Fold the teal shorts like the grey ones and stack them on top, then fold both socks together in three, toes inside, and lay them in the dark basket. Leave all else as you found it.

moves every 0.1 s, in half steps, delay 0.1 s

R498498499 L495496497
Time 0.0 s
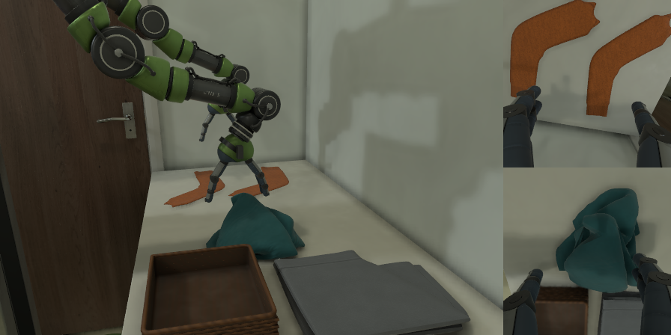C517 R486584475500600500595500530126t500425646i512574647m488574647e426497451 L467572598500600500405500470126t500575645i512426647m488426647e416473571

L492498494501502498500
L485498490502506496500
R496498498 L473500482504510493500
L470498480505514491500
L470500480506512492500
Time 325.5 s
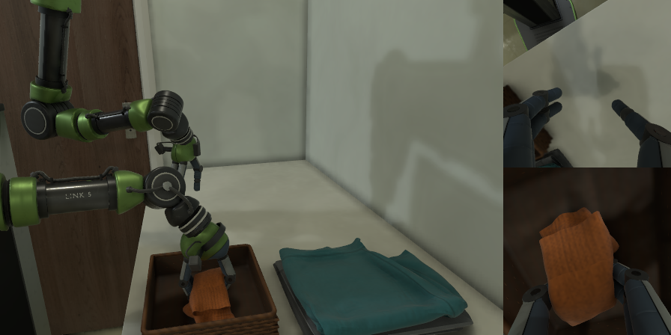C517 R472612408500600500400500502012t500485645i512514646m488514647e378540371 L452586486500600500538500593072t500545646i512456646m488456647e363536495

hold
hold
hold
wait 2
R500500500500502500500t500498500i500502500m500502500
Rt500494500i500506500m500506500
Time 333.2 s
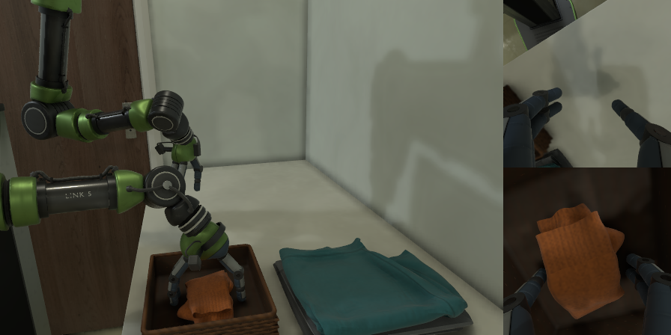C517 R472612408500600500400500503115t500433646i512566647m488566647e378540371 L452586486500600500538500593072t500545646i512456646m488456647e363536495

Rt500497500i500503500m500502500
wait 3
Rt500499500i500501500m500501500
R500498500
R500496500
R500494500
R498490499
R497484501
R497478501
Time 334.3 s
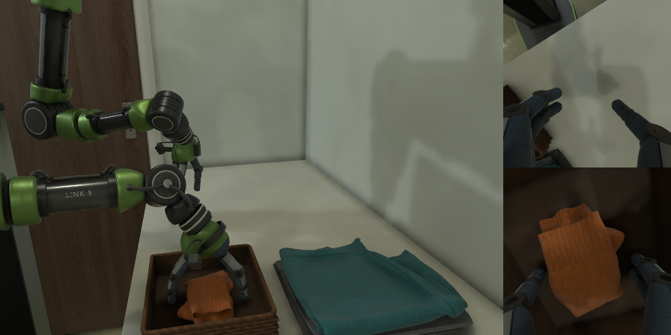C517 R472611408500600500400500503123t500429645i512570647m488570647e378540371 L452586486500600500538500593072t500545646i512456646m488456647e363536495

R497468501
R498462499
R498454499
R498448499
R500442500
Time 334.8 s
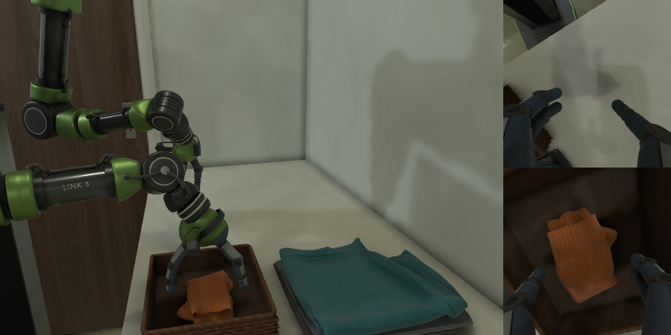C517 R472604408500600500400500503123t500429645i512570647m488570647e377540370 L452586486500600500538500593072t500545646i512456646m488456647e363536495

R498440499
R500440500
R498442499
R500448500
R500456500
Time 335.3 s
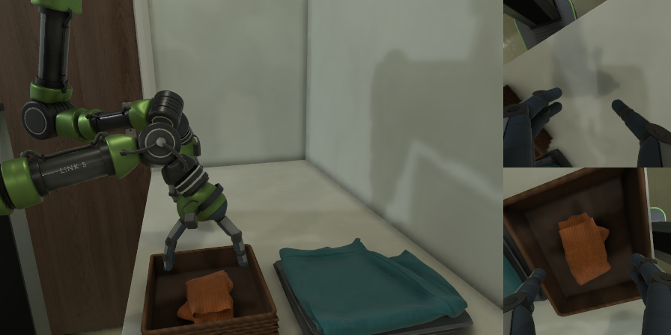C517 R472591408500600500400500503123t500429645i512570647m488570647e377540370 L452586486500600500538500593072t500545646i512456646m488456647e363536495

R500466500
R498476499
hold
R497494501
hold
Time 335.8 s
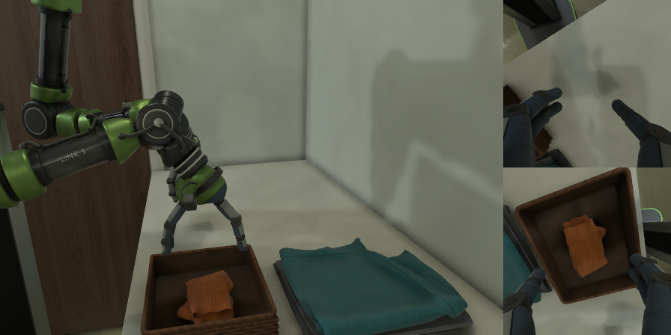C517 R472584408500600500400500503123t500429645i512570647m488570647e378540371 L452586486500600500538500593072t500545646i512456646m488456647e363536495

hold
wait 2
R498492499e502492501 L498490499e500492500
R498478499e502478501 L498478499e500478500
R498460499e502462501 L498460499e500462500
R498444499e502452501 L498446499e500452500
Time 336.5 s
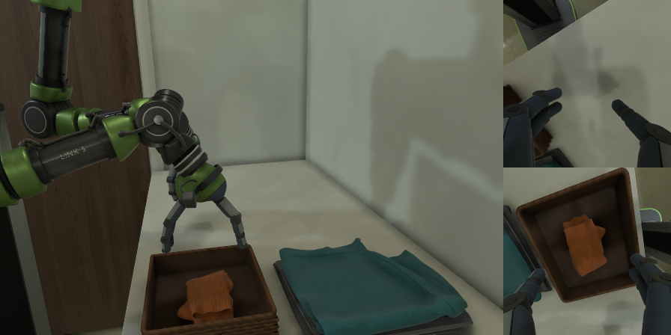C517 R472583408500600500400500503123t500429645i512570647m488570647e378539371 L452585486500600500538500593072t500545646i512456646m488456647e363535495

R498436499e504448502 L498436499e501448498
R498440499e504448502 L500440500e500448500
R498444499e502448501 L500444500e500448500
R498448499e502448501 L497448501e500448500
R498450499e502448501 L497450501e500448500
